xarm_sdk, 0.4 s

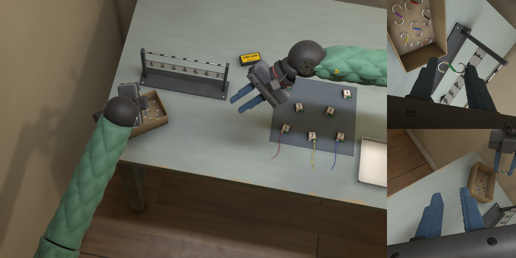R 691 -130 285, 6 74 -67, 74 42 53, 24. L 874 91 156, 54 -34 -77, 76 -18 62, 37. Camera 215 231 1393, 37 -18 -91, -39 -92 3
right.set_servo_cartesian([690.8, -129.8, 285.4, 141.9, -31.6, 141.9])
right.set_gripper_position(184)
left.set_servo_cartesian([873.7, 91.2, 156.5, 141.2, 9.1, 69.3])
left.set_gripper_position(283)

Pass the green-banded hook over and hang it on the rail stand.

right.set_servo_cartesian([727.9, -95.8, 267.8, 131.1, -48.1, 130.7])
left.set_servo_cartesian([867.5, 67.7, 178.1, 124.2, 8.1, 58.8])
left.set_gripper_position(237)
